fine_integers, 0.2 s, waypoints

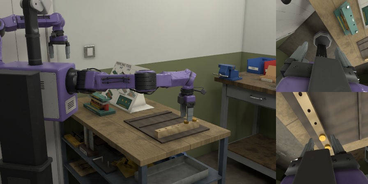R 317 -686 81, 0 0 -100, 85 53 0, 60. L 461 90 361, 0 0 -100, 0 -100 0, 94. Base. Camera -1212 -800 621, 94 23 -26, 23 -97 -1
31733,-68603,8131,15180,27492,-33,5974,46058,8971,36113,31415,7,2,9400,0,0,0

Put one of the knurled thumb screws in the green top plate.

31846,-68609,7965,15179,27486,-54,5974,46052,8954,36119,31415,14,3,9400,10,1,2
